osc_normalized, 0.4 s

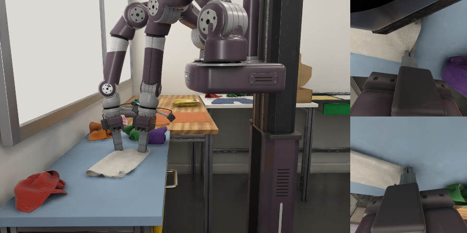R 399 -59 814, -13 3 -99, 36 -93 -7, 2. L 309 -39 816, 16 6 -99, -20 -98 -10, 2. Base. Camera 183 993 1136, 0 -98 -19, -100 0 -1

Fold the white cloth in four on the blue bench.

[0.006, 0.025, 0.052, 0.000, 0.000, 0.000, 0.94, 0.005, 0.027, 0.048, -0.011, -0.014, 0.000, 1.00, 0.000, 0.000, 0.000]
